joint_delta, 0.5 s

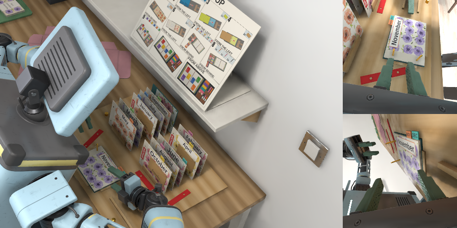R joints 128 65 -128 129 -8 31 -22, 333 -107 64, -16 95 -29, 2 -29 -96, 65. L joints 88 66 -61 141 97 -54 156, 346 117 93, 1 -73 -68, -100 -1 -1, 24. Torso joints 338. Base. Camera -156 -919 1380, 45 53 -72, 82 -56 10

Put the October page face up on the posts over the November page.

R508669563459409673320457 B500500500
